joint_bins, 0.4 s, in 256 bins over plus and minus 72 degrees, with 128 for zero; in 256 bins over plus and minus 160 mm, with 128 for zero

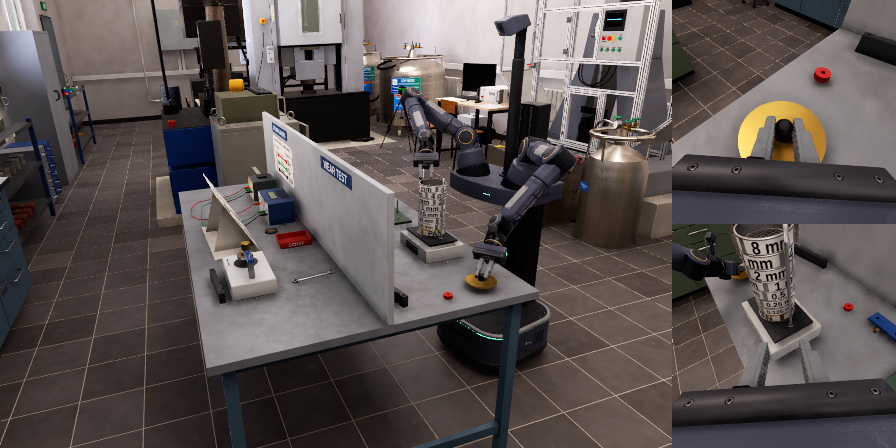R joints 46 41 61 131 45 -14 73, 448 -51 250, 53 63 -57, 77 -64 0, 35. L joints 48 68 28 82 13 -36 126, 646 477 44, 76 36 -54, 43 -90 0, 20. Torso joints 578. Base. Camera 1858 1542 848, -47 -80 -36, -85 52 -4

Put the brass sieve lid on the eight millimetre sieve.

128 128 128 128 128 128 128 82 127 107 132 156 138 121 126 0 128 128 128 128
